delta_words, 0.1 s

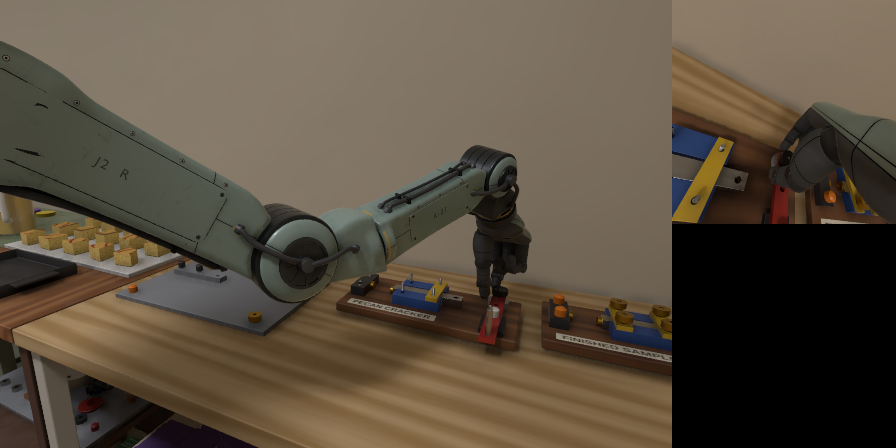R 299 300 722, 1 100 0, 67 -1 74, 18, tips 21 31 149, 20 82 150, 8 52 89, -13 49 80. Base. Camera 362, 0 24 97, 100 0 0

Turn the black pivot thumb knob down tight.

R right 27 near 19 tipaway 0 open 1t499500500i500500500m500500500r500500500 B500500501
